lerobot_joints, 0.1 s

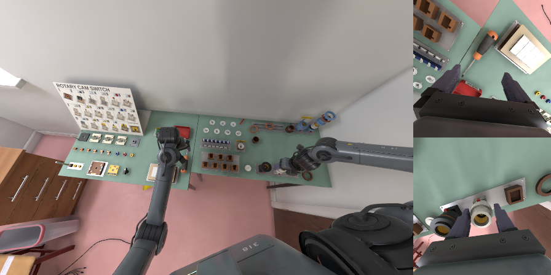R joints 7 95 -59 123 -41 -21 -35, 204 -448 65, 0 0 -100, -56 -83 0, 53. L joints 15 -4 -29 96 11 -111 19, 461 46 126, 0 0 -100, 0 100 0, 94. Torso joints 590. Base. Camera 215 -19 819, 37 -13 -92, -33 -94 0
{"right_j1.pos": 7.4, "right_j2.pos": 94.8, "right_j3.pos": -59.4, "right_j4.pos": 123.4, "right_j5.pos": -41.1, "right_j6.pos": -21.3, "right_j7.pos": -34.9, "right_grip.pos": 56, "left_j1.pos": 15.1, "left_j2.pos": -3.9, "left_j3.pos": -29.1, "left_j4.pos": 95.9, "left_j5.pos": 10.9, "left_j6.pos": -111.3, "left_j7.pos": 18.9, "left_grip.pos": 100, "t1.pos": 590.0, "forward.pos": 0.0, "left.pos": 0.0, "turn_left.pos": 0.0}

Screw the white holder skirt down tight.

{"right_j1.pos": 6.5, "right_j2.pos": 94.8, "right_j3.pos": -58.5, "right_j4.pos": 123.4, "right_j5.pos": -41.1, "right_j6.pos": -21.1, "right_j7.pos": -61.5, "right_grip.pos": 56, "left_j1.pos": 15.1, "left_j2.pos": -3.9, "left_j3.pos": -29.1, "left_j4.pos": 95.9, "left_j5.pos": 10.9, "left_j6.pos": -111.3, "left_j7.pos": 18.9, "left_grip.pos": 100, "t1.pos": 590.0, "forward.pos": 0.0, "left.pos": -0.1, "turn_left.pos": 0.0}
